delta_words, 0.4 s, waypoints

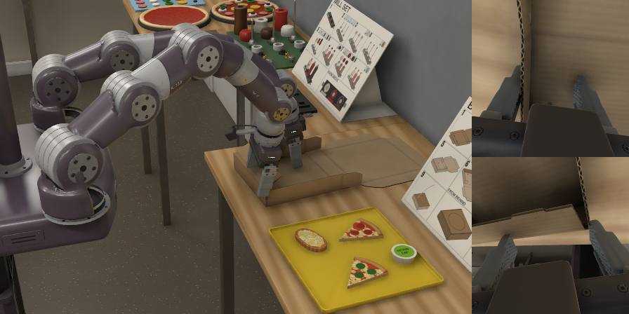R 47 892 1498, -16 97 19, 24 23 -94, 94. L 145 938 1683, 15 99 8, 29 3 -96, 62. Base. Camera 1896, 0 49 87, 100 1 0

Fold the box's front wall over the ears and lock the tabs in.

R left 1 down 2 close 40 L left 4 down 4 near 1 tipaway 1 ccw 4 tipleft 2 B500500500
